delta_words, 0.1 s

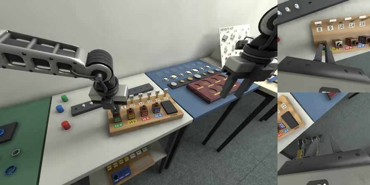R 308 238 287, 0 100 0, 100 0 4, 40. L -90 324 295, 2 97 22, 100 0 -6, 11. Base. Camera 1240, 0 63 78, 100 0 0

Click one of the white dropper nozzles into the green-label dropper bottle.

R right 0 L down 1 open 10 B500500500
